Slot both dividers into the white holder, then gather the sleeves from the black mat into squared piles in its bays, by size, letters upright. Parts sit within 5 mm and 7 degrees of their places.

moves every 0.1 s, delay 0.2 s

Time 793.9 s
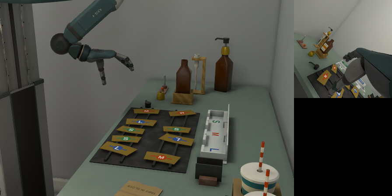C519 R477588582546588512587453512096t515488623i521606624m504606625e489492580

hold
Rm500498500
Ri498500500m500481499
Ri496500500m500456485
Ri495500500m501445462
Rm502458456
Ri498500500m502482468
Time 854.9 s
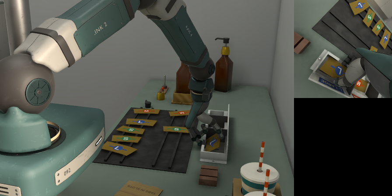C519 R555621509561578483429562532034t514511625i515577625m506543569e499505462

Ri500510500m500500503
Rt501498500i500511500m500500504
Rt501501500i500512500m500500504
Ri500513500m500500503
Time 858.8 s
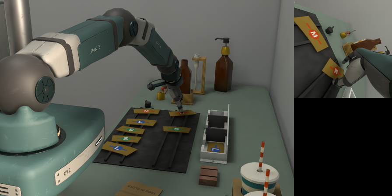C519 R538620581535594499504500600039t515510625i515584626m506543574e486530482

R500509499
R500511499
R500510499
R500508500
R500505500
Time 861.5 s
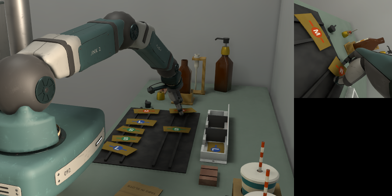C519 R538618580537593498501502600030t515516624i514577625m506543569e486528481

R523477458481475484500
R527484451478469482500
R528488448476466483500
R526490448476464485500
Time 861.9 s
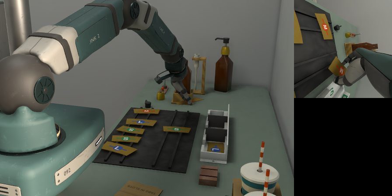C519 R546608566555583493476524594030t515516624i514577625m506543569e489513475

R526492449477463486500
R523496453479465489500
R519502460481469492500
R513511473487478496500
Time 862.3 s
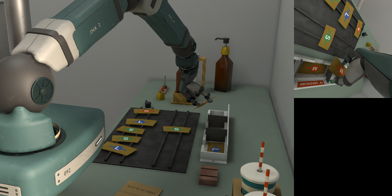C519 R557604545574567502444560557030t515516624i514577625m506543569e492504468

R508517485493488498500
R503513493
R501505497
hold
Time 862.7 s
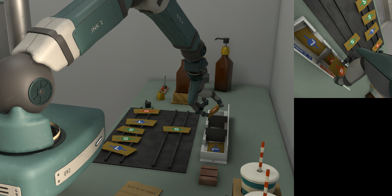C519 R562608536576563513436571529030t515516624i514577625m506543569e495505466

hold
R500508500501500499500
R500517500503500498500
R500521500502500498500
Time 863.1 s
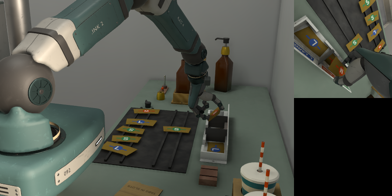C519 R562609536576563513436571530030t515516624i514577625m506543569e495506466

R500521500
R499518500
R499513500t499503500i501497500m500500499
R499506500t500501500i501499500
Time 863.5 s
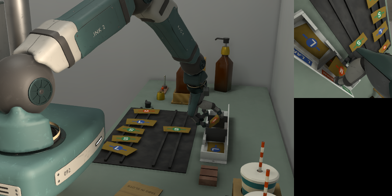C519 R562619536577562515437571531030t515516624i514577625m506543569e497510468

R499502500t500499500i500501500m500500501
Rt500497500i499503500m500500501
Rt500495500i499504500
hold
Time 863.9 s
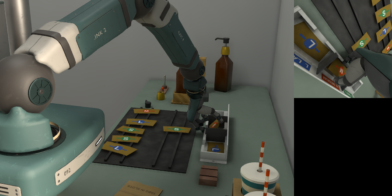C519 R562620536577562515437571531031t515515624i515579625m506543569e497511468

Ri500503500m500500501
hold
Ri500503500
Ri501503500
Ri501504500
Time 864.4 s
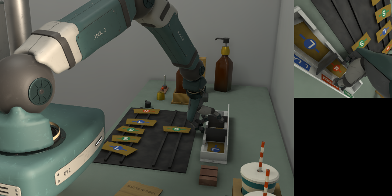C519 R561620536577562515437571531037t515511624i515581625m506543570e497511468

hold
R499499500i500504500
R498499500500499500500
R498499500i500504500
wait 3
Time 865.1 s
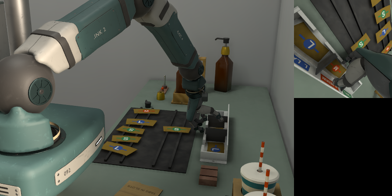C519 R561620536577561515437571531038t515511624i515583625m506543570e496510468

R498497500
R496492501
R496481501i499500500m500500501
R496472499499498500500t500498500i500501500m500500502
R485467496495494502500i500499500m500500503
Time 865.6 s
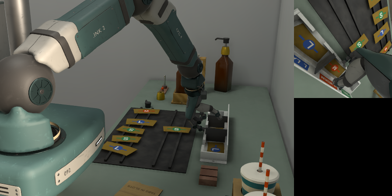C519 R559614536577561516437571531039t515510624i515585625m506543571e495508468

R470469493489488504500
R453481488483481507500m500500502
R442496483480477509500
R438505480478474511500
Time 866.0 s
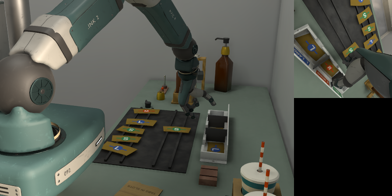C519 R547604533571568519430571509041t515509624i515585625m506543574e489497465

R438508479478473512500
R438510476478473513500i500501500
R439510474479473514500
R441510472479473515500
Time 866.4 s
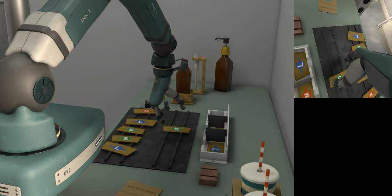C519 R520608524550584519426553460041t515509624i515585625m506543574e480494467

R444511471479473516500
R448513470479474516500
R454515472481477516500
R467517478485482513500
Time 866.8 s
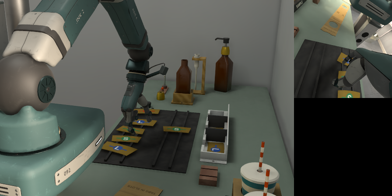C519 R491614510522598504444516418041t515509624i515585625m506543574e473496473

R479517485490489509500
R491511492495495504500
hold
hold
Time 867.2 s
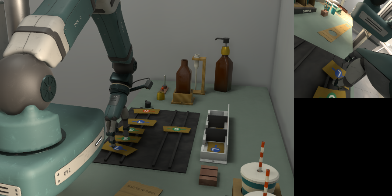C519 R483619505512599494456500410041t515509624i515585625m506543574e469502478

hold
R501505500
R501510501
R500512501
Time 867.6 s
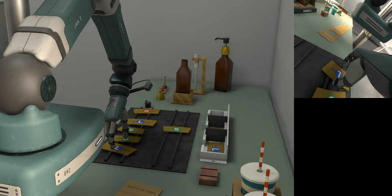C519 R483621505511599494456500410041t515509624i515585625m506543574e470503478

R500510500
R500508500
R500505500
hold
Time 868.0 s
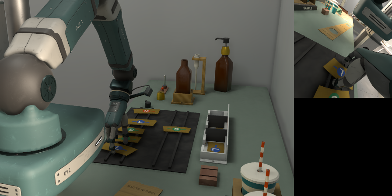C519 R483625505511599494456500410041t515509624i515585625m506543574e470506480

hold
hold
Rt500505500i500494500
hold
Rt500505500
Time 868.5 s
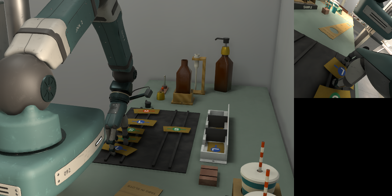C519 R483625505512599494456500410038t515511624i515583625m506543574e470506480

Rt500504500i500495500
Ri500495500
Rt500499500i500499500
Rt501503500i501497500m500500498
Rm500500497
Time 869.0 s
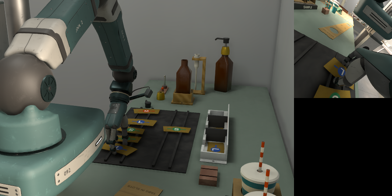C519 R483625505512599494456500410033t515513624i515579625m506543574e470506480

Rt500505500i500496500m500500497
Ri500496500m500500497
Rm500500497
hold
hold
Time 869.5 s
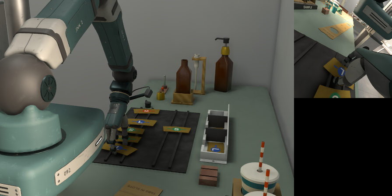C519 R483625505512599494456500410032t515514624i515578626m506543570e470506480

R502491500
R507480501501503498500
R523475503504512494500
R540476505506521489500
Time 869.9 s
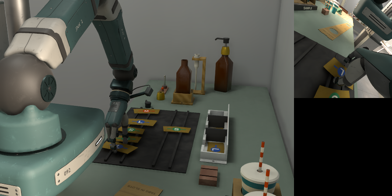C519 R486620506514599495452502412032t515514624i515578626m506543569e470504478

R554480506507528486500
R561484506508532484500
R564487504508534484500
R564488503508534484500
